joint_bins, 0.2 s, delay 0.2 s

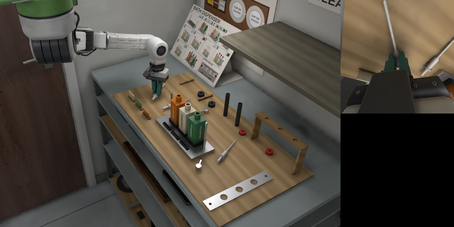R joints -68 66 97 66 -73 -78 -41, 791 248 37, -6 -5 -100, 64 -77 0, 13. Torso joints 569. Base. Camera 154 -934 950, 41 68 -61, 86 -51 0

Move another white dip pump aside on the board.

129 126 128 125 130 130 129 19 128 128 128 128
